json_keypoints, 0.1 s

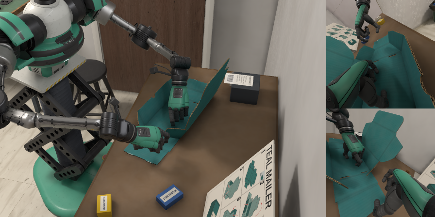R 588 -180 51, -6 30 -95, 81 58 13, 36, tips 15 12 112, 15 82 113, 6 44 74, -10 40 66, -22 39 60. L 569 23 1, 1 -1 -100, -36 93 -1, 33, tips 16 -14 108, 15 -81 109, 6 -43 74, -10 -41 66, -21 -39 60. Base. Camera 1011 -870 861, -38 68 -63, 88 47 -2
{"right": {"points": [595.6, -215.7, 165.6, 565.7, -195.6, 47.8, 610.4, -163.5, 55.0], "thumb": [15.4, 12.1, 111.6], "index": [14.7, 81.5, 112.8], "middle": [6.3, 43.7, 74.1], "ring": [-9.9, 40.0, 66.2], "little": [-21.6, 39.3, 59.8]}, "left": {"points": [567.8, 23.8, 121.2, 559.0, 47.8, 0.9, 578.4, -2.0, 1.5], "thumb": [16.3, -13.8, 108.2], "index": [15.2, -81.1, 109.4], "middle": [6.2, -43.4, 74.4], "ring": [-9.7, -40.5, 66.3], "little": [-21.2, -39.1, 60.0]}, "base": [0.0, 0.0, 0.000]}

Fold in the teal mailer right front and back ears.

{"right": {"points": [592.5, -217.7, 167.0, 566.2, -203.6, 47.4, 605.5, -165.0, 56.4], "thumb": [14.5, 11.6, 111.0], "index": [14.6, 81.4, 112.8], "middle": [6.3, 43.7, 74.0], "ring": [-9.9, 40.0, 66.3], "little": [-21.3, 39.3, 60.1]}, "left": {"points": [567.1, 22.5, 107.2, 556.6, 48.2, -12.6, 576.0, -2.5, -12.9], "thumb": [16.4, -13.9, 110.2], "index": [15.2, -82.3, 111.3], "middle": [6.2, -43.4, 74.6], "ring": [-9.8, -40.5, 66.4], "little": [-21.5, -39.2, 59.3]}, "base": [0.0, 0.1, 0.000]}
